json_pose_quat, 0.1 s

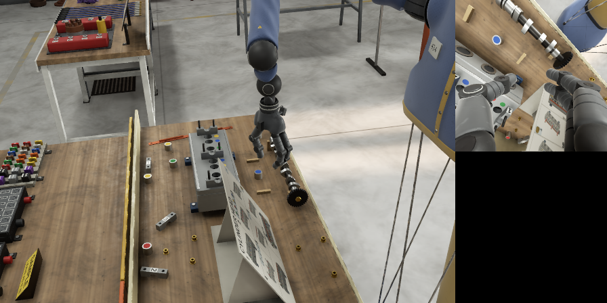R 542 -294 175, 0 0 -100, -58 81 0, 56, tips 0 -40 176, 15 38 178, -15 38 178. Base. Camera 873 1090 1081, -12 -84 -52, -98 17 -5
{"arm": {"position": [0.542, -0.294, 0.175], "rotation": [0.002, -0.307, 0.952, -0.001], "gripper": 0.056, "thumb": [0.000, -0.040, 0.176], "index": [0.015, 0.038, 0.178], "middle": [-0.015, 0.038, 0.178]}, "base": [0.000, 0.000, 0.000]}

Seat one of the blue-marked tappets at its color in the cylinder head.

{"arm": {"position": [0.547, -0.341, 0.153], "rotation": [0.002, -0.327, 0.945, 0.000], "index": [0.015, 0.039, 0.178], "middle": [-0.015, 0.039, 0.178]}}
